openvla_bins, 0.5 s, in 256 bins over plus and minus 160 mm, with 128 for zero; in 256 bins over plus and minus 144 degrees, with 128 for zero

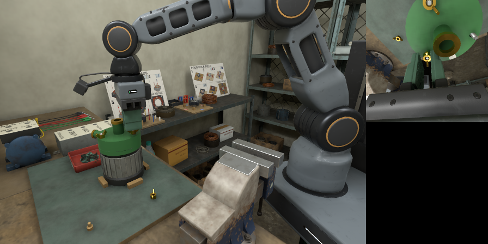R -122 3 500, 2 94 34, -40 -30 86, 15. Base. Camera 1259, -2 -94 -34

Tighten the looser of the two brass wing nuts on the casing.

128 125 127 127 82 111 41 128 128 128
